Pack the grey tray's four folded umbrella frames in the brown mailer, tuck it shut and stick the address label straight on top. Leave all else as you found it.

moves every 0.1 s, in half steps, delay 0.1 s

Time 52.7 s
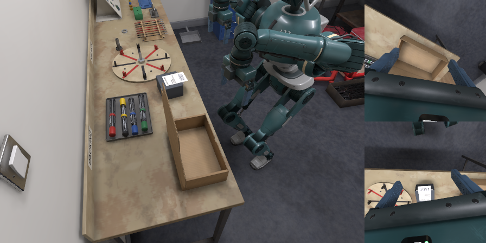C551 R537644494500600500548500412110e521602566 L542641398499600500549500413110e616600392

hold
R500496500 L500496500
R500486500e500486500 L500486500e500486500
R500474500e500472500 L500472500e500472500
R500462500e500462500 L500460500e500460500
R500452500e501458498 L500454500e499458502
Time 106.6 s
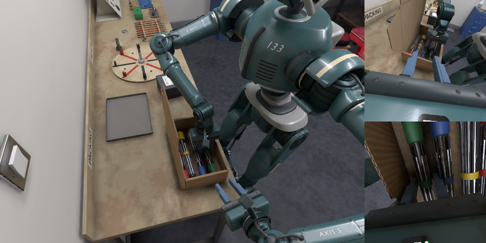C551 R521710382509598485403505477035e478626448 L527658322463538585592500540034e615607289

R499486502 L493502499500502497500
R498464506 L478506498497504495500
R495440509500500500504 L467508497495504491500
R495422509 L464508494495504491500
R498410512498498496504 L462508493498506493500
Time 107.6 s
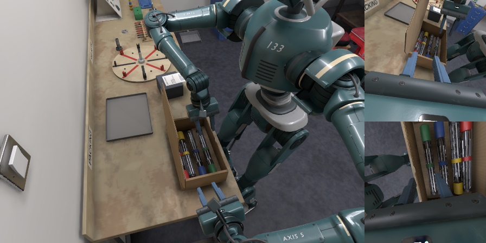C551 R520680390524594475406516471043e473612471 L513661320474542587594492532034e592608287

R499474543477490468497 L469504493509506505500
R501474544477490468500 L475502496509504507500
R501472544479490468500 L480502497511502509500
R499472543478490470500 L483500496511504509500
R496470543475490470500 L484500495512504507500
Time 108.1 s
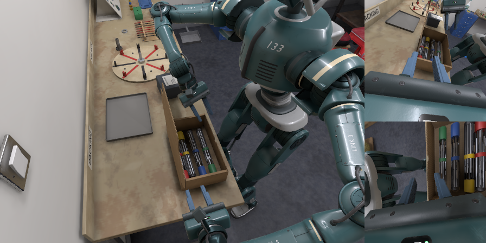C551 R520673402551576460416534458040e479618498 L505662319476532591596495527034e583613289

R492470545475490470500 L483500496511504506500
R484470549474494472497 L485500496509502507500
R477470551472496475500 L485500496511502509500
R467472551468500479496 L488500498508502506500
R454474551466506485500 L493500499503502502500
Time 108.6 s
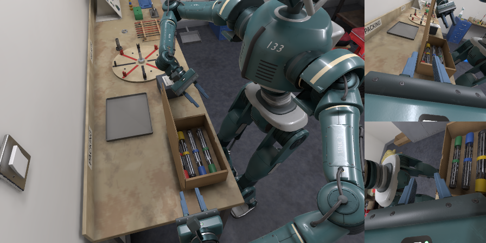C551 R516665415569549448428542444040e491621517 L501662317477521595597500524034e576618291

R441480548466514491500
R432484540467520499500
R428490532472522506500
R423496526476526511500
R425500520479528514500
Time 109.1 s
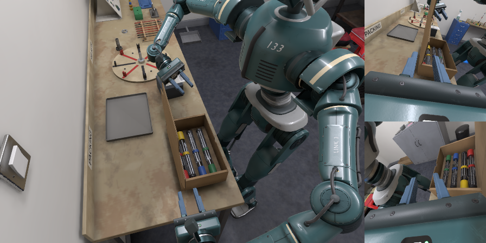C551 R497660427557529423418525448036e502618528 L501661317477521595597500523034e575618291

R429504515482530516500
R429504512483532517500
R427504511485532516500
R436504510488528516500
R448504510489522514500
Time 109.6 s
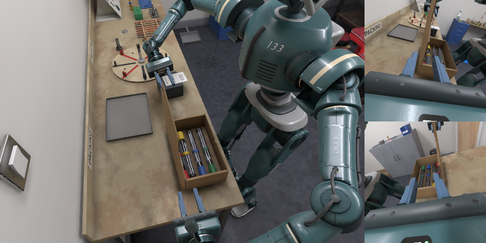C551 R478661430530523407405505471036e506616531 L501661317477521595597500523034e576618291

R467502507493514509500
R485500503
R497500500500502500500
hold
hold
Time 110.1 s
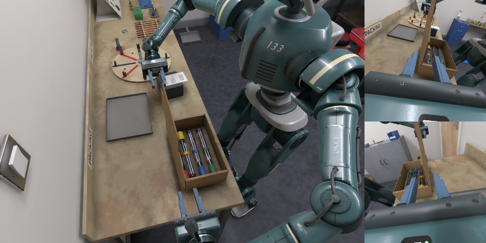C551 R473661431523521405403500477036e507616532 L501661317477521595597500523034e576618291

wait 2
R498500499
R494500498 L498500499 B498501499
R491500498 L497500498 B497502497
R491500498500498500500 L496500499500498500500 B496504496
R487500497e488502490 L493500499 B495505496
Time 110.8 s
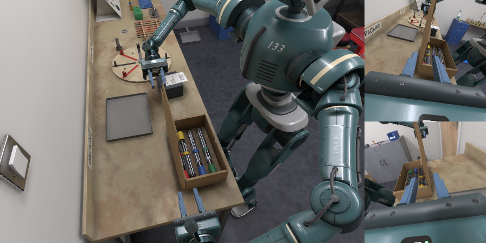C551 R473661432523521405403500477036e508617531 L501661317478521595597500523034e575618291

R484500495500498500500e488504490 L491502498500498500500 B494505495
R482498493499498502500e484506488 L491500498500498500500 B493505494
R479500494500496500500 L490500497500496500500 B492506493
R475498493500496500500 L488498496500496500500 B491507492
R473500492 L488500496500496500500 B490508492
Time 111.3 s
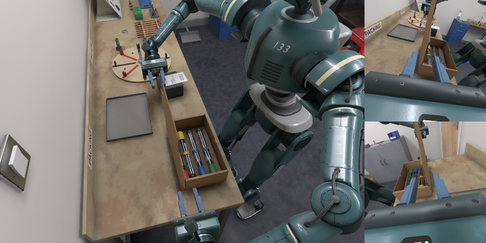C551 R473661431523521405403500477036e511619528 L500661317477521595597500523034e576618291

R472500493500498500500 L487500497 B489509491
R472500493500496500500 L485500496500496500500 B489510491
R471498492500496500500 L485500496500496500500 B489510490
R468500489500496500500 L484502495500496500500 B488510489
R468500489500496500500 L484500495500496500500 B487510489
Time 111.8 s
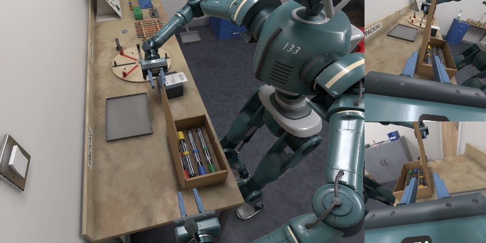C551 R473661431523521405403500477036e517622523 L500662317478521595597500523034e576619290

R466500491500496500500 L485500496500494500500 B487510489
R466500491500496500500 L484500495 B487511489
R465500490500496500500 L483500496500496500500 B487511489
R465500490500496500500 L483500496500496500500 B487511489
R466498491502496501500 L484500495500494500500 B487510489
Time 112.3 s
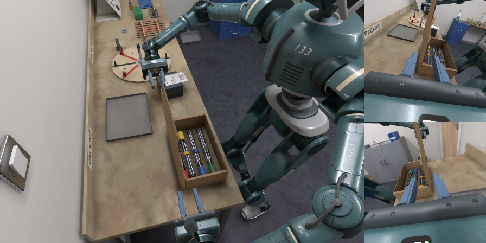C551 R473661431523521405403500477036e523625516 L500661317478521595597500523034e577620290

R466500491502496501500 L484500495 B487510489
R468500489500496500500 L485502496500496500500 B488510489
R469502491500496500500 L484502497500496500500 B488510489
R471500492500496500500 L485500496500496500500 B489510490
R472498493500496500500 L485498496500496500500 B489509491
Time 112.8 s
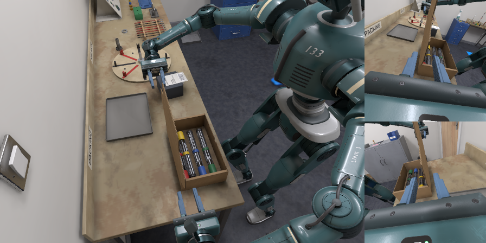C551 R473661432523521405403500477036e528627507 L500662318478521595597500523034e577622290

R473500492500496500500 L485500496500496500500 B490508492
R475500493 L488500496500496500500 B491507492
R477500494500498500500 L490500497 B491507493
R481500495500498500500 L491500498500498500500 B492506493
R484500495500498500500 L491500498500498500500 B493506494
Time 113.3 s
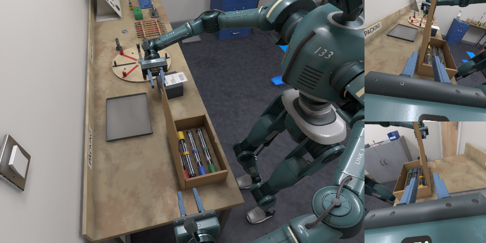C551 R473661432523521405403500477036e531628498 L501661318478521595597500523034e578622290

R485500496500498500500 L491500498 B495505495
R488500496 L494500498500498500500 B496504497
R493500497 L496500499 B497502497
R496502499 L497500500 B498501498
hold
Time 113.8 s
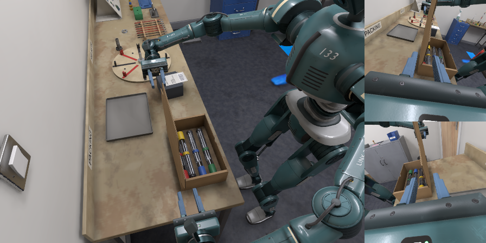C551 R473661432522521405403500477036e532629493 L500661318478521595597500523034e578623291

hold
R498500499
hold
hold
R507504482498500499500 L498504519497500500500
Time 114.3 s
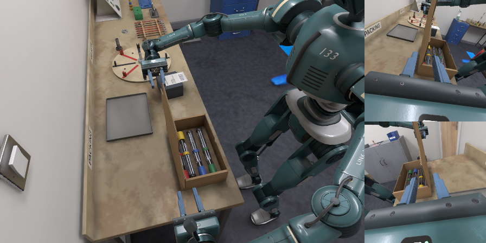C551 R473661432522521405403500477036e532629493 L500661318478521595597500523034e578623291

R514508463 L494508536494498501500
R518512453496500499500 L491508547493498499500
R515512453 L492508548493498499500
R515512456498500499500 L492510545493498499500
R513510462498500499500 L493508538496496499500
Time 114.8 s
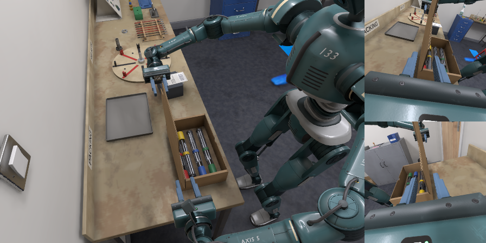C551 R477665419523518404403501477036e533632493 L498664330476527593597501524034e580621288

R509506476 L497504523497498500500
hold
hold
hold
R503500502499512502482 L502500497501488498484
R510500503499524502500 L507500498501478498500
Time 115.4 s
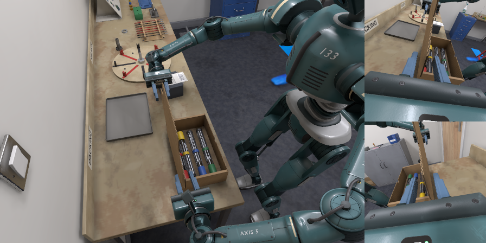C551 R478665417519517403402500480033e534633495 L498664332473527592596501528033e582620287

R515500504499530502500 L513498500500470500500
R513500503499534502500 L512498504500466500500e560484463
R513500500500536500500 L513500506500464500500
R516500500500536500500 L512500507500464500500
R514498498498536499500 L511500509500464500500
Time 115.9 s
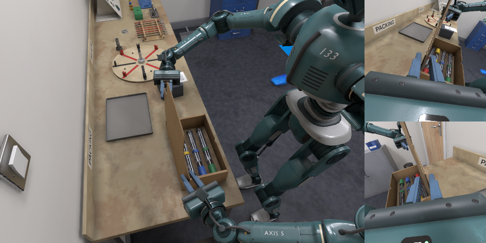C551 R481665417492517402400499508018e546633511 L500664333448527581585501553019e597618278

R514500498498536499500 L512500510500464500500
R514500496500536500500 L511500512500464500500
R515500494500536500500 L511500512500464500500
R513500493498536499500 L509498515500464500500
R515502491498534499500 L507500516500466500500
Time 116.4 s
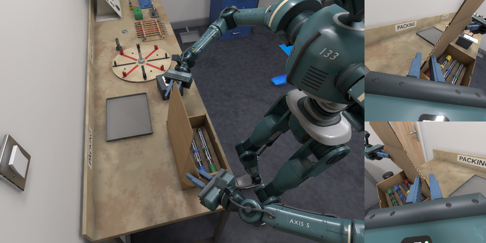C551 R485665417460517410409499541018e557636519 L503664335424527559562501579019e610623275

R514502488500534500500 L506500518500466500500
R512500489500536500500 L506500515500466500500
R512500489501536498500e540570478 L504498514501464498500
R512500489501536496500e534566471 L503498512500464497500
R509500489506534492500e512546469 L503498512499466494500
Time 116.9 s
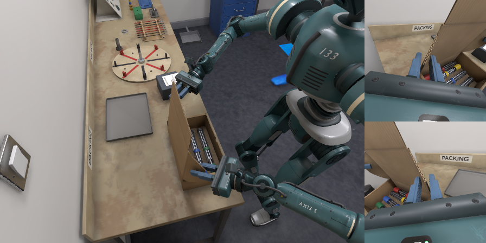C551 R488665415433519428427499568018e567650516 L505665338410529532534501594019e617641281

R506498489510530488500e492530468 L500498513499468489500
R506498487511528483500e480526464 L499500514498468486500
R507498485511530483500e475528454 L499498514498470486500
R507500485511530483500e474532446 L500500513500470484500
R507498485509530482500 L499500514500470484500
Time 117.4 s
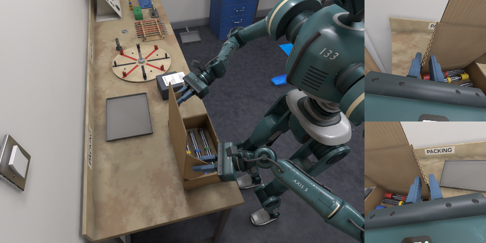C551 R490665413419534452449500586018e563657506 L506664341408539505505500600019e610650288

R505498484508530481500 L497500516501470483500
R504498485508530481482 L497498516503470484482
R504500485506528479500 L497498513503470484500
R503498484505528481500 L496500515504470485500e445528559
R503498484504528485500 L496498515503472490500
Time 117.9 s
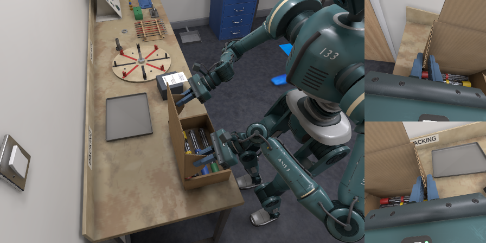C551 R491665410417553481477500597003e555664487 L506664344418554479475500597003e596658300

R504500485500524490500 L496500515502476494500
R509504489497514500500 L503506512501486506500
R517510495494502513500 L511510512497498516500
R524516499492496522500 L521516512494504526500
R527520501492494527500 L524522512493506531500
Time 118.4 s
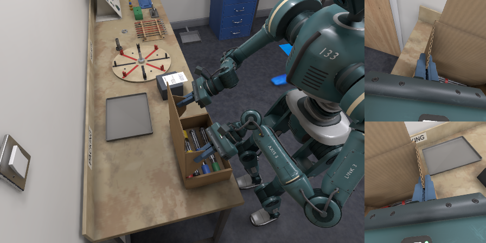C551 R494666410411545490489501599002e558668483 L508665346417546468464499593002e596662305

R527524501493494528500 L524526512493506531500
R526528500493496528500 L522528510493504531500
R523530500493496528500 L521532512492504529500
R523534500493498528500 L520536511492502529500
R521536499494498526500 L517538511493502528500
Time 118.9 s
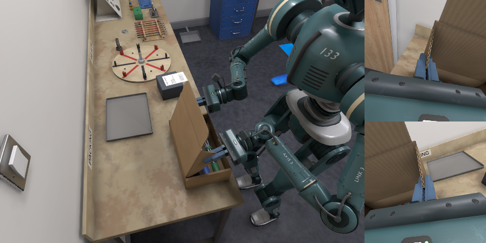C551 R501670411402516486486504599002e570670492 L515669348407517467466497594002e609666303

R518540499494498526500 L515540510493502528500
R517542498496498525500 L514544508493502525500
R515542497494498523500 L511546509493502525500
R511540496497498520500 L508544509494502521500
R508536496499498514500 L505540507494502513500
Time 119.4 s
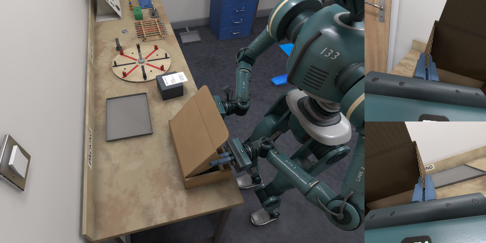C551 R506677413402484486484507599002e575672492 L520676349407484467468493594002e613669307

R505532494501498508500 L502536507497504507500
hold
R498516493503498493500 L493520505501502493500
L493518505
hold
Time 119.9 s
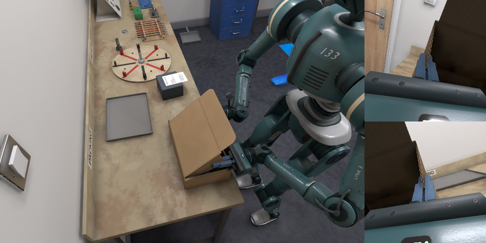C551 R507680413404475486484508598002e575673490 L521679349408476468469493595002e613670308

L493518505502502491523
hold
L495512503501502493500
R498514493 L496504502
hold
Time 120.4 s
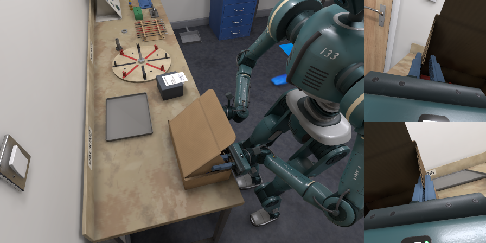C551 R507680413404476486484508598002e575673490 L521680350408479468469493595025e613670309

hold
L502502501
L521506509
L544512515
L556514507498508499503
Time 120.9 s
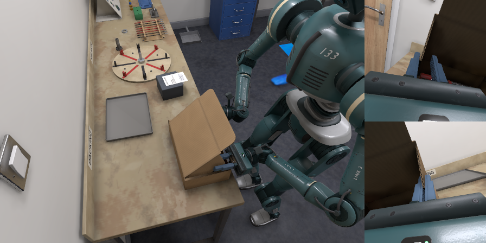C551 R507680413404476486484508598002e575673490 L525682351407480469469493595025e616671309

L551510487497516498506
L533506462494526495500
L512504443493534492504
L501502434493536492500
L500500436493536492504
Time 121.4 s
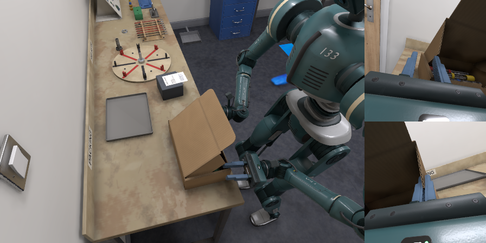C551 R507680413404476486484508598002e575673490 L533683341402484494494499600035e624656290

L500500436492536494500
L501500434492536494504
L503498436493536492500
L502494437493536489506
L501486444491534485500
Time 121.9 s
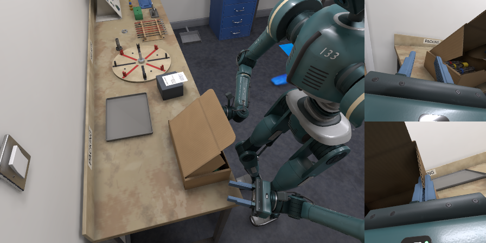C551 R507680413404476486484508598002e575673490 L534682322405494531530506595049e629634277

L498476452489532481507
L495462468486526476500
L491450483483518473506
L486438499480508471500
L484436510480502471500
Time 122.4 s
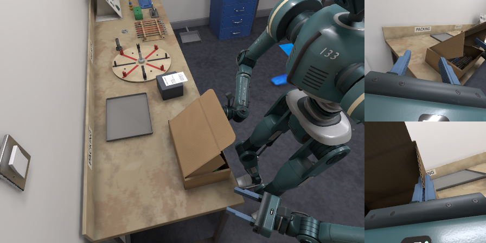C551 R507680413404476486484508598002e575673490 L533671317412518545547510588062e636614273

L490456512486500479500
L496484505
hold
hold
hold
hold
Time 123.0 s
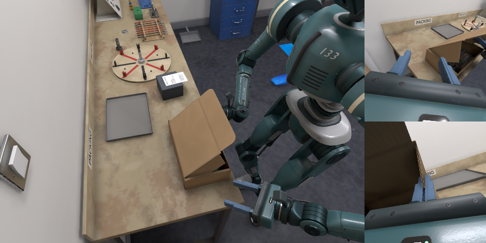C551 R507680413404476486484508598002e575673490 L532665318415529543548511587062e638610273

hold
Le500502500
Le500502500
Le500500500
Le500500500
Le500500500
Le500500500
Le500500500
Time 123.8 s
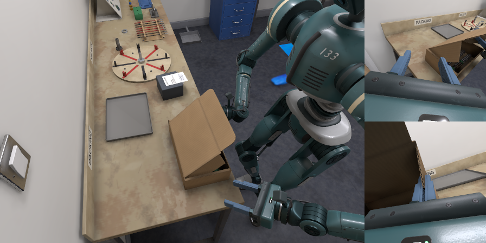C551 R507680413404476486484508598002e575674490 L532665318415529543548511587062e638610273

Le500500500
Le500500500
L498498499498500499506e502498501
L493482505495498493500e504492501
L489466514490496487500e506486499
L488458521487496482506e503486500
L491462524487498482500e498494499
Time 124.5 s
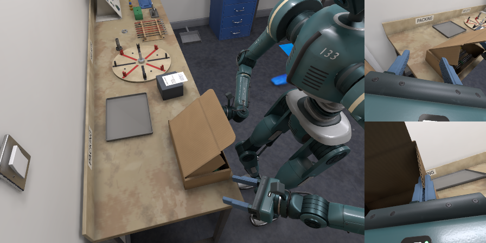C551 R507680413404476486484508598002e575673490 L530660321417538541548512587074e639608273

L488462518485494483500e491500498
L487466523488498486500e486508499
Re502500501 L490474522490500487500e502622517
L487472526488500486505e490652522
L490468525486500479500e465676534
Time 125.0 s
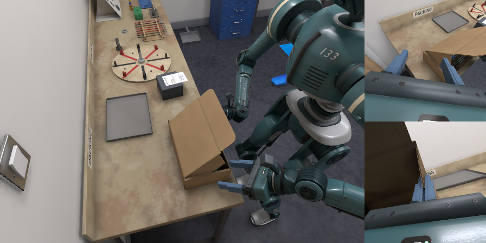C551 R507680413404476486484508598002e575673490 L527652329422551537551516585079e634614273

L488456524480498474500e436682541
L489454530477502468505e393656550
L482464547477510468500
L475478567477518474504
L473492568480522477500
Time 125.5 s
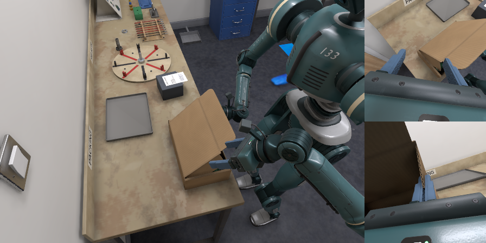C551 R507680413404476486484508598002e575673490 L522643344441575531563518576088e607641283

L476500568482526478503
L476506568483530479500
L478510569485530480504
L478512569487530482500
L477512567487530482503
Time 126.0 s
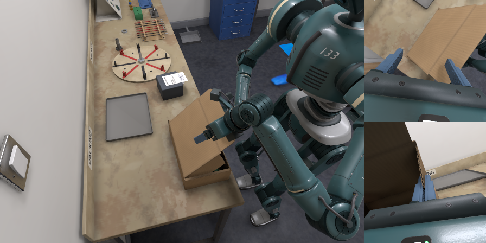C551 R507680413404476486484508598002e575673490 L516645362466588532583513553098e579638296

L477512567488530480500
L476512568488530480503
L476512568487528482500e436462561
L479510558488524483500e446458554
L482508547490520487500e458460546
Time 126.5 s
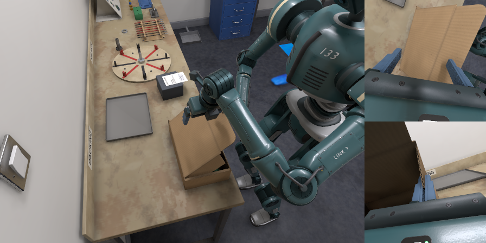C551 R507680413404476486484508598002e575673490 L510648380490596526596502529101e561629312

L489506530495514491500e473470530
L494502511e490488512
L497500500
hold
hold
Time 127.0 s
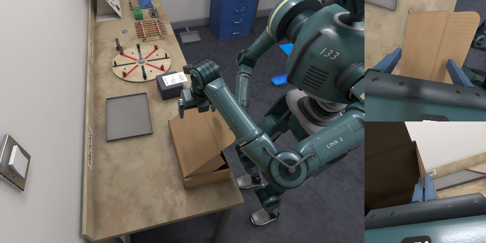C551 R507680413404476486484508598002e575673490 L510648382494597525597500525101e558626316

L498502499500500500500
L503502500500500500503
L517508504
L534514509
L540524511500498500500
L538532510
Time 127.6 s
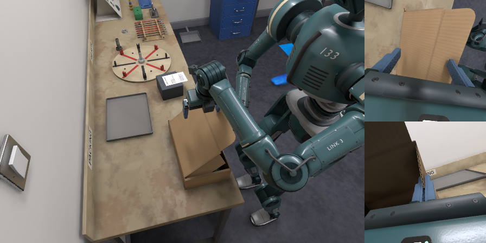C551 R507680413404476486484508598002e575673490 L515651384493597525597501526104e560629315

L532542508
L525548507
L518554507
L510556503
L500558500
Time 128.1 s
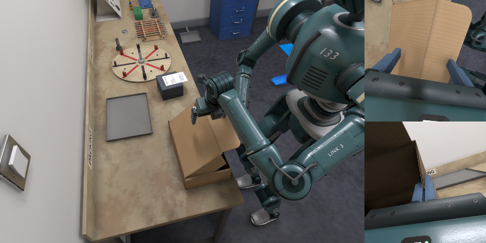C551 R508681413404476486483508598002e576673490 L520664385493597525597500526104e564635313

L490560497500500497503
L481554495501500493500
L477548494503500490496
L475538493504500488500
L475528493503500487500
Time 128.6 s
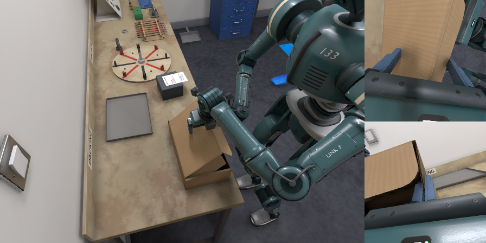C551 R507681413404477485483508598002e576673490 L516675384502596528596490526103e564639315

L484518495
hold
hold
hold
R498506493504500495518
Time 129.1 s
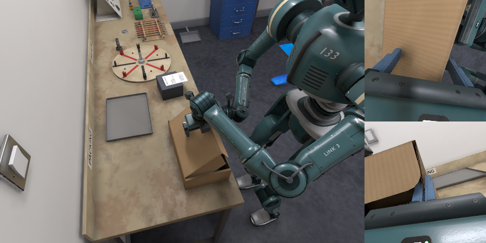C551 R507681413404477485483508598002e576673490 L515675384504596528596489526103e564639316

hold
R498504496
hold
R503502500
R523506503 L497506498
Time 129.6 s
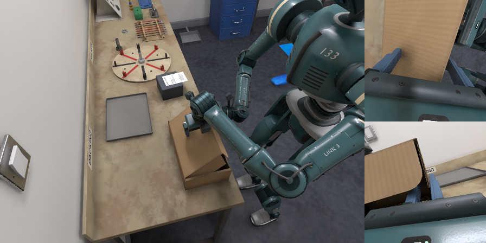C551 R508681412403479485483507598020e576673490 L515676384504596528596489526103e564639316

R546512506500498500500 L497504498
R567516510500490500500
R574518513500482500500
R566514530495478496500
R548508549488480493504 L497506498500500500489
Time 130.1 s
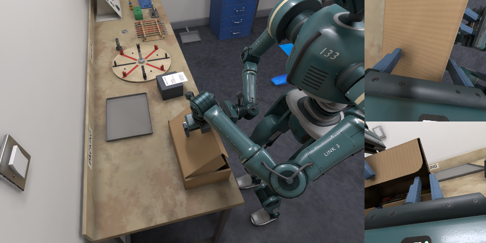C551 R525685418406481473471509595020e582670500 L515676384504596528596489526102e564639316

R517500572480490487500 L496510499498500509500
R488492585475500480503 L500518500496500517485
R477490584472504478500e491444562 L504524501492500527500
R478492575472504478500e489446552 L510528503491500531493
R479492565472506478500 L510526503491500531500
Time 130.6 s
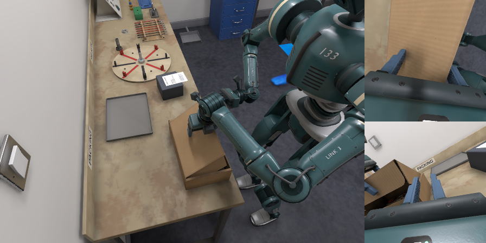C551 R522683438403493475475537589025e582656517 L515680384482596522596512526079e567641312

R480492553472506478503 L513526503493500528500
R480494551472506478500 L515524504495500522500
R481496549472504478500 L517522504496500515500
R481496549472504478500 L515516504
R482494545473506479500 L506510502499502502500
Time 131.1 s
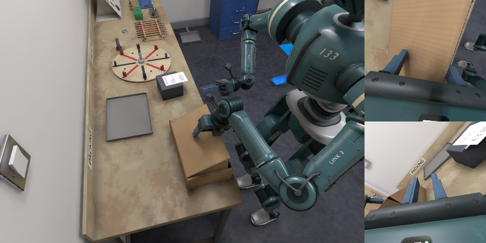C551 R518682450402506479487561578028e581643526 L518684385466592518592529525079e571645309

R484496539479504481500
R489496530484502485503
R495498516491502493500
hold
hold
